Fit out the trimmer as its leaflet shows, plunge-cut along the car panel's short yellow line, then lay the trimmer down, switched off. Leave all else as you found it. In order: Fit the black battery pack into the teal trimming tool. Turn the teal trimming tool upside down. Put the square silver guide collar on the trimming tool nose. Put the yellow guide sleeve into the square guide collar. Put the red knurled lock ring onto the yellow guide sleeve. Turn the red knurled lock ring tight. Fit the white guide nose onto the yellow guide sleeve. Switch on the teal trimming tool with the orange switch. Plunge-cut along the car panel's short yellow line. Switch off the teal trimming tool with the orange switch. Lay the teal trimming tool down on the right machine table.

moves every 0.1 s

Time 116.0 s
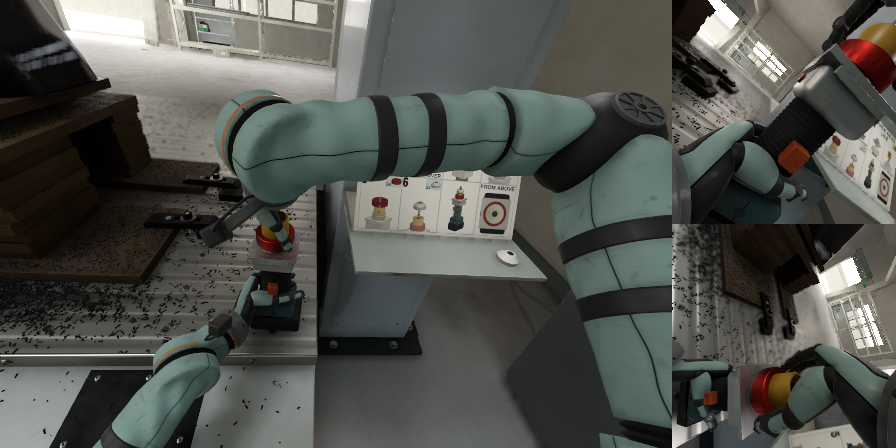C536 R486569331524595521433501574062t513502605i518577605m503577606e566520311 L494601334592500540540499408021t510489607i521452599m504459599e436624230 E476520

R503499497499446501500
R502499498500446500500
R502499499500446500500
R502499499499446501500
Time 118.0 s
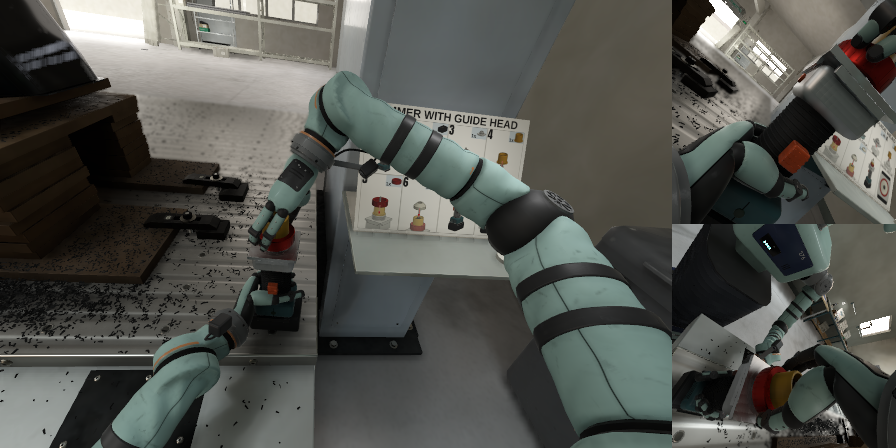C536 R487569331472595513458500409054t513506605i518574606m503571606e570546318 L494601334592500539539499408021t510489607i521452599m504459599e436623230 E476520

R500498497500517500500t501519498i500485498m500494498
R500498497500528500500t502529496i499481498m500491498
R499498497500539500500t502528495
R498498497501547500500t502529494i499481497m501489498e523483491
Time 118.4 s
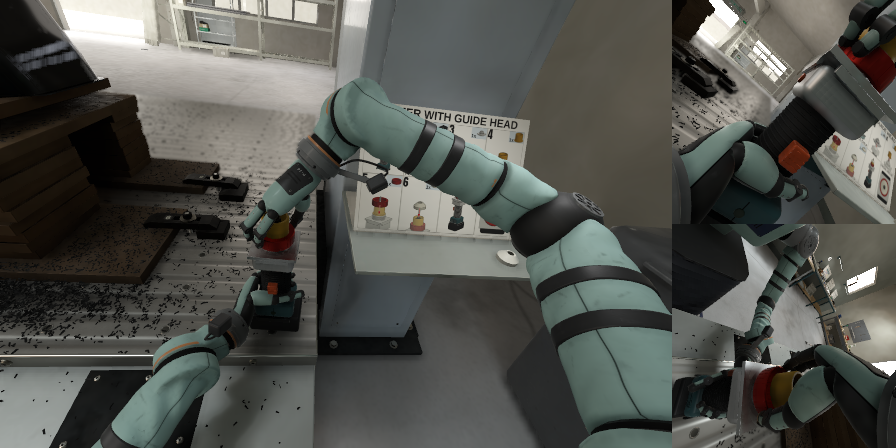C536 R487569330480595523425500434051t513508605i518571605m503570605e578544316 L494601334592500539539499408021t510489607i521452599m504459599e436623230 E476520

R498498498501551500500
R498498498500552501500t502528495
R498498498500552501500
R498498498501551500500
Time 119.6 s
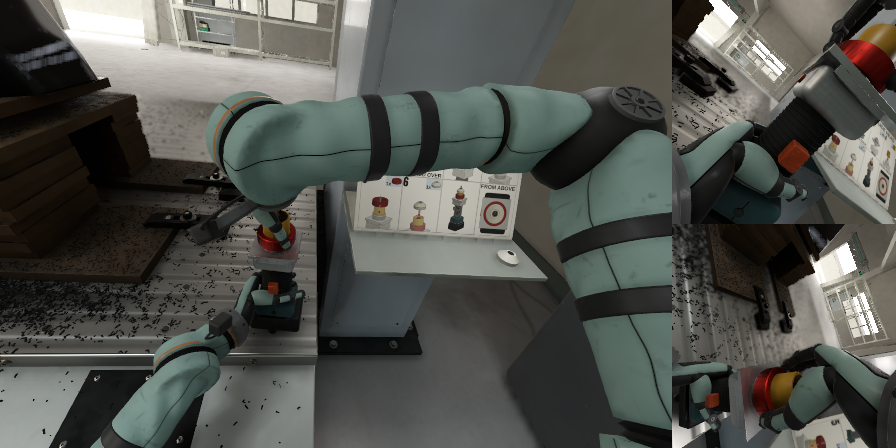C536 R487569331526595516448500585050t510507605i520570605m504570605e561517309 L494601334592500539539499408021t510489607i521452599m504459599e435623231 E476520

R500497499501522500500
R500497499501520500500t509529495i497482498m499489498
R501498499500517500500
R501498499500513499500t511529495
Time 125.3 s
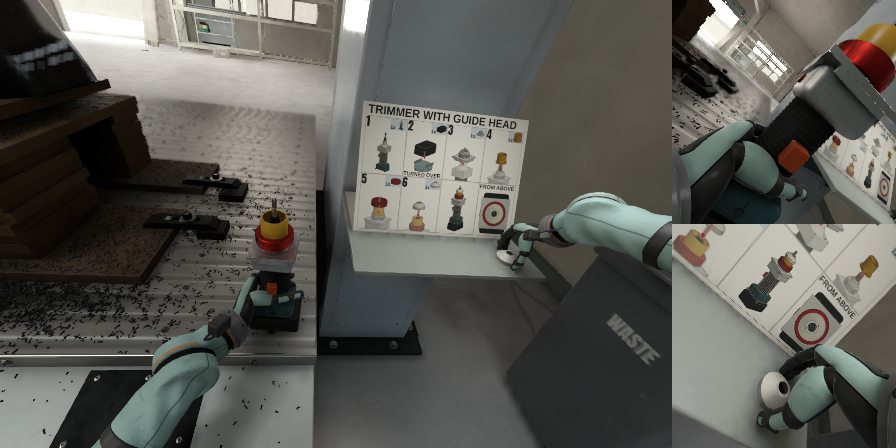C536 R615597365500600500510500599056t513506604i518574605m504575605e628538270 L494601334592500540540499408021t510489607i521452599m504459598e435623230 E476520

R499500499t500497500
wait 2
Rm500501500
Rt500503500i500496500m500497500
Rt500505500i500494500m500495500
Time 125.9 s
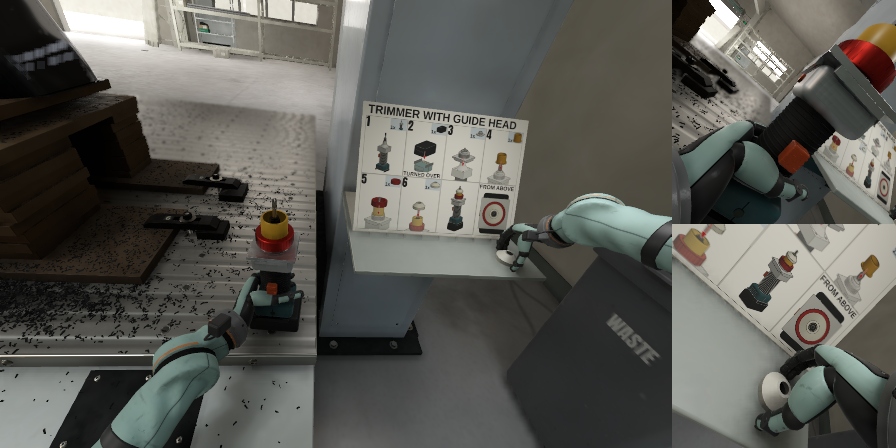C536 R614598365500600500510500599057t513504605i518574605m503574605e628538271 L494601334592500540540499408021t510489607i521452599m504459598e435623230 E476520

Ri500494500
Rt500505500i500494500m500495500
Rt500504500i500495500m500495500
Rt500504500i500495500m500495500
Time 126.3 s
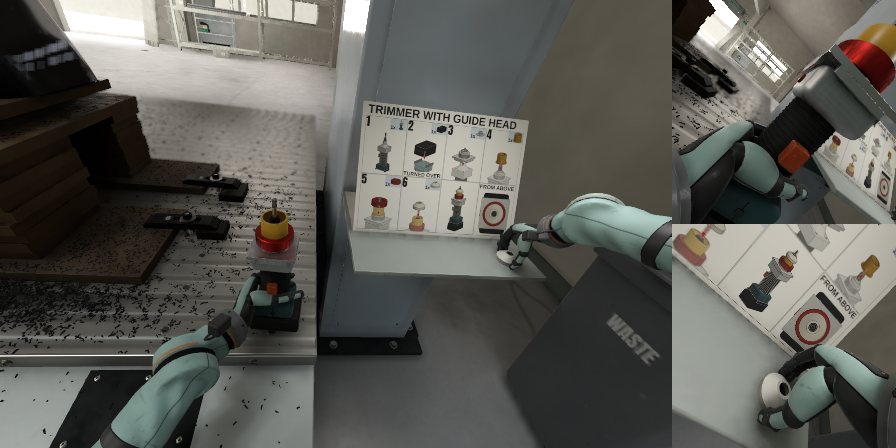C536 R614598365500600500510500599046t513510605i518567605m503569605e628538271 L494601334592500540540499408021t510489607i521452599m504459598e435623230 E476520

Rt500504500i500499500m500495500
Rt500499500i500501500m500495500
R500498498m500496500
Rt500503500i500498500m501500500
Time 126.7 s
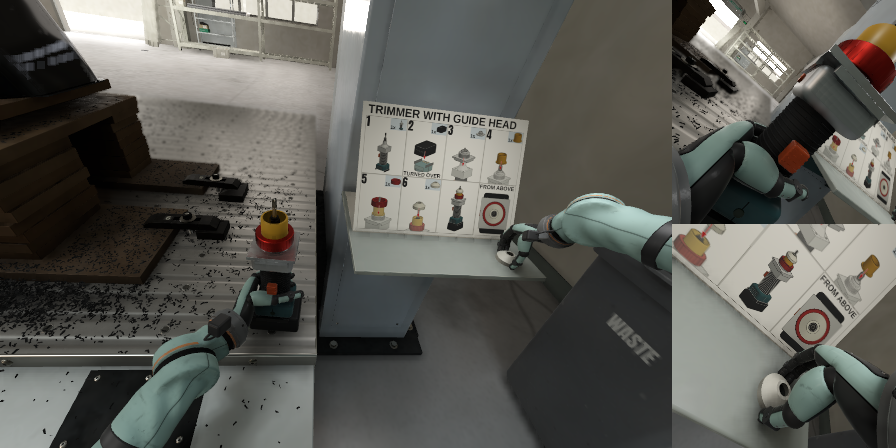C536 R614598365500600500510500599044t513509605i518567605m503565605e628538271 L494601334592500540540499408021t510489607i521452599m504459598e435623230 E476520

Rt500513499i500493500m500498500
Rt501521497i500488499m500496499
Rt501522496i499487498m500494499
Rt501521495i499485497m500491498
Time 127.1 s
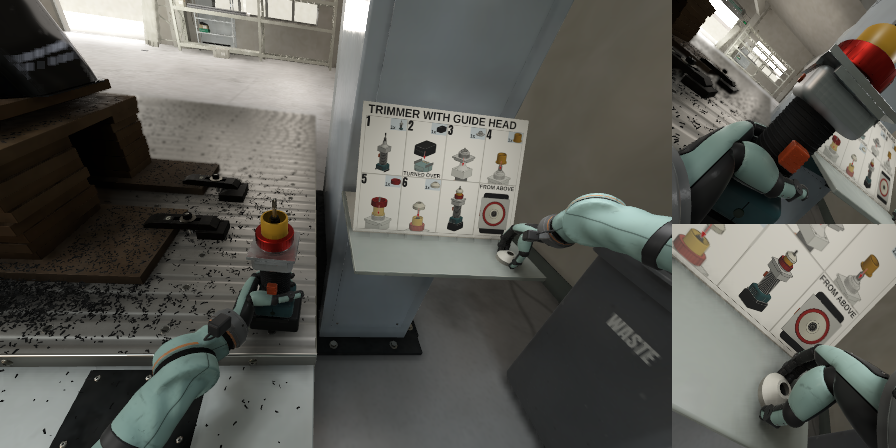C536 R615598365500600500510500599040t513513605i518565605m503565605e628538271 L494601334592500540540499408021t510489607i521452599m504459598e435623230 E476520

hold
hold
R499494498t501521496
R497489498
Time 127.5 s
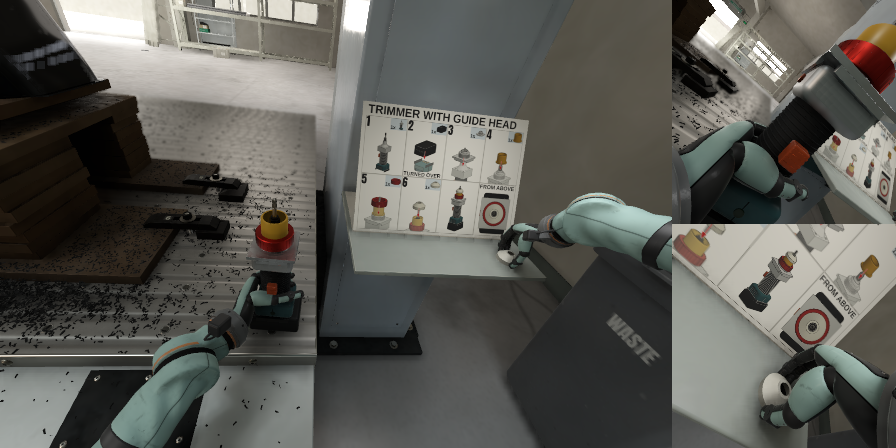C536 R614597365500600500510500599039t513513604i518565605m503565605e628538270 L494601334592500540540499408021t510489607i521452599m504459598e435623230 E476520

R492479496500499500500
R485470495500498500500e501502498
R476461493500497500500e501503499
R467456490500495500500
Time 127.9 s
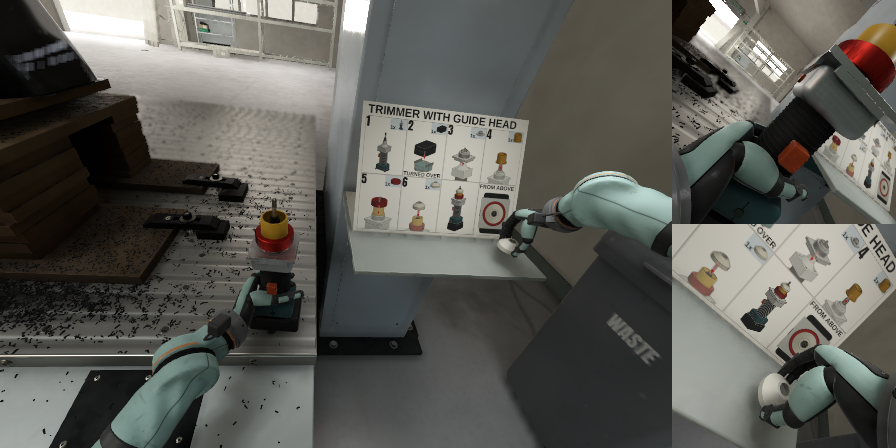C536 R608585364500600500508500600039t513512604i518564605m503564605e628539269 L493601334592500540540499408021t510489607i521452599m504459598e435623230 E476520

R459455488500494500500
R452457487500494500500
R448461486500493500500
R446464485500492500500
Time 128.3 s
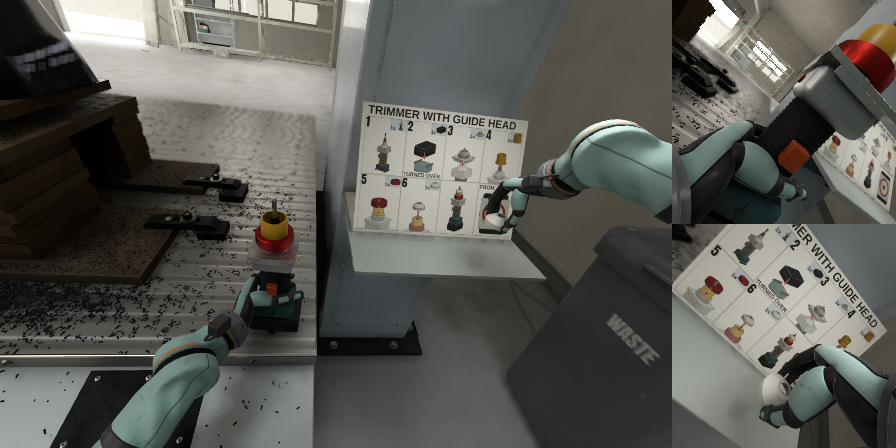C536 R588568359500600501498499600039t513512604i518564605m503564605e627537271 L494601334592500540540499408021t510489607i521452599m504459598e435623230 E476520

R444466485500492500500
R442468484499492500500
R441472484499492500500
R440477484500492501500
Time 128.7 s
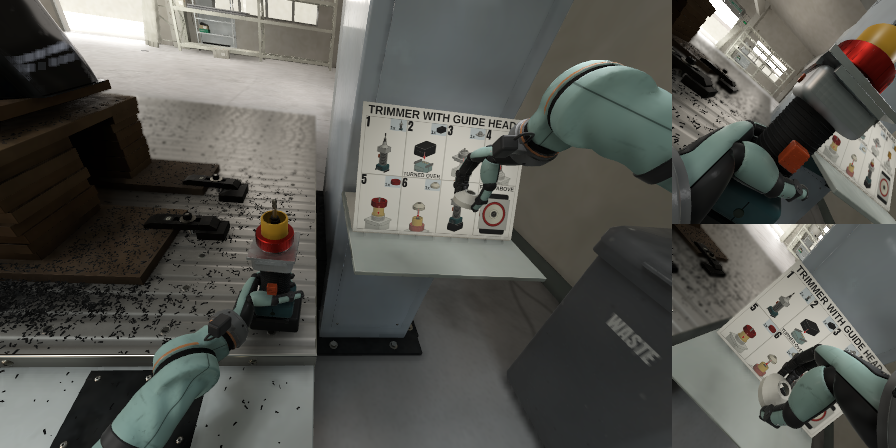C536 R567556353501600501488499599039t513512604i518564605m503564605e621531281 L494601334592500540540499408021t510489607i521452599m504459598e435623230 E476520

R439482483500492501500
R438486482500492500500e472480525
R438489482500491500500e469478523
R437490482500491501500e465479523
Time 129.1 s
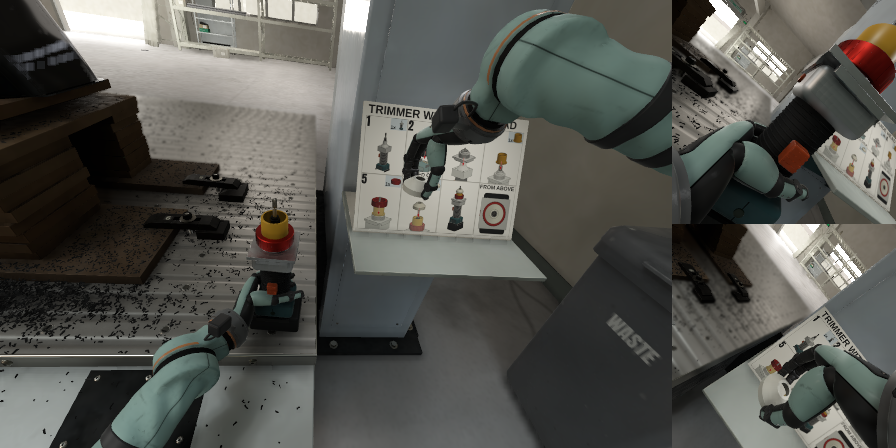C536 R537549345501600501474499597039t513512604i518564605m503564605e609522291 L494601334592500540540499408021t510489607i521452599m504459598e435623230 E476520

R437491483500491501500e461480523
R437493483500491501500e458482521
R437496482501491501500
R438500483501491501500
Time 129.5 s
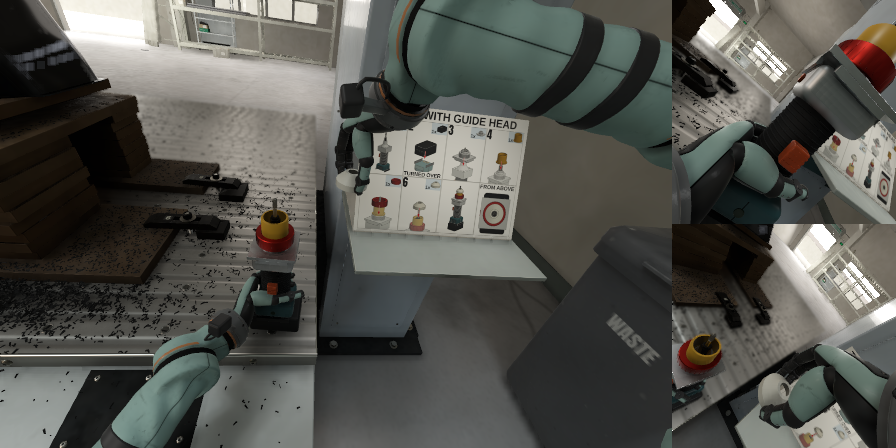C536 R509546337501600501461499592039t513512604i518564605m503564605e591514299 L494601334592500540540499408021t510489607i521452599m504459598e436624230 E476520

R444502485500492501500
R453503486500494501500
R466502490500495501500
R478501494
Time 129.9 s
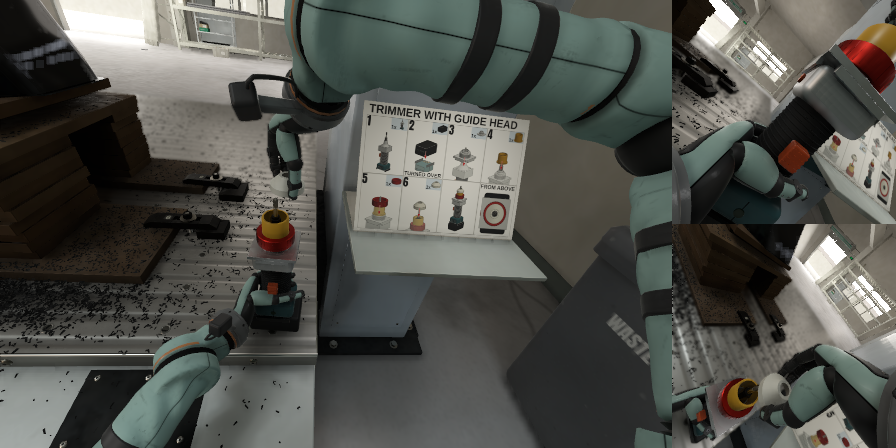C536 R489548332501600501453499588039t513512604i518564605m503564605e575510304 L494601334592500540540499408021t510489607i521452599m504459598e436624230 E476520

R490500496501499501500
R498499498501499501500
hold
hold
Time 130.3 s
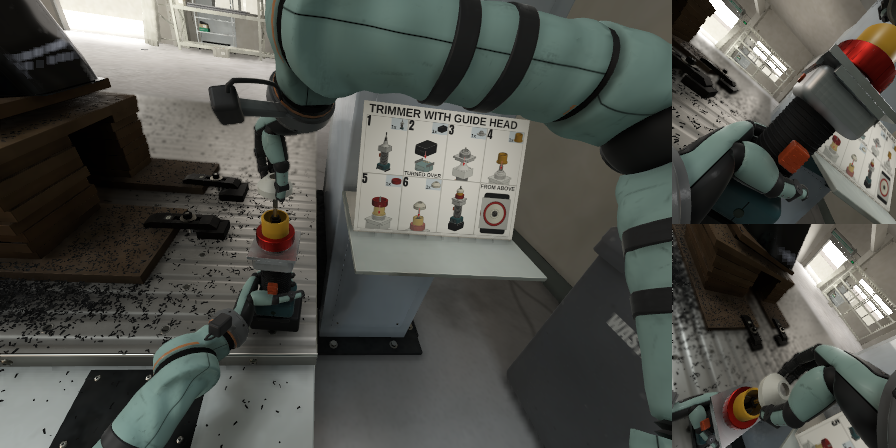C536 R486548331500600502451499587039t513512604i518564605m503564605e573510304 L494601334592500540540499408021t510489607i521452599m504459598e436624230 E476520

hold
hold
R499502498t501530492i499480495m501489497
R499506497t502534490i499478494m501488497
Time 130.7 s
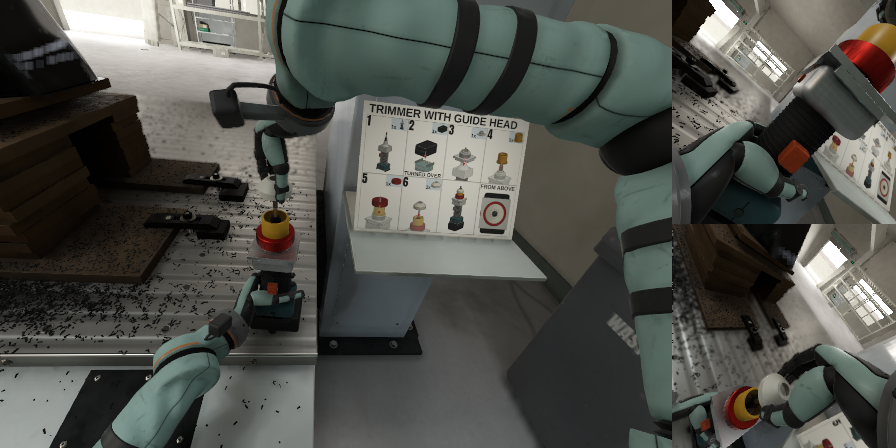C536 R486549331500600502451498587039t513512604i517564605m503564605e573511304 L494601334592500540540499408021t510489607i521452599m504459598e436624230 E476520

R500513497t502535489i499477493m501486496
R500519498t503535489
R500518498
R500515498
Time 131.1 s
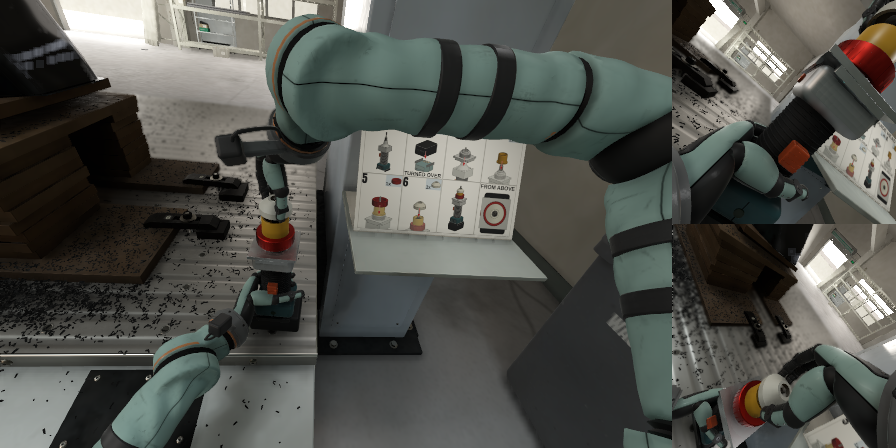C536 R486557331500600502451498587039t512512605i517563605m503564605e573513306 L494601334592500540540499408021t510489607i521452599m504459598e436624230 E476520

R500512498
R500509498499500500500
R500507498
R500507499t502533491i500480495m501488497
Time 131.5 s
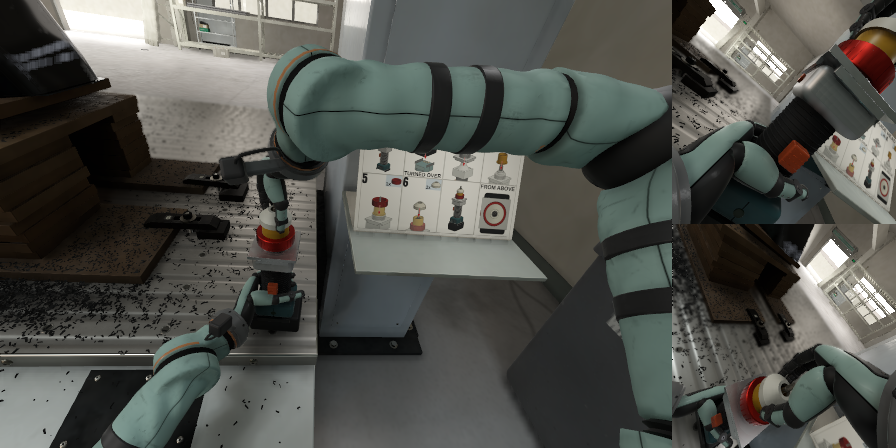C536 R486561331500600501451499587038t512512605i517563605m503564605e573515307 L494601334592500540540499408021t510489607i521452599m504459598e436624230 E476520

R500507499t503534489i500479494
R500508499t503535489i500478494m501487497
R500509499
hold
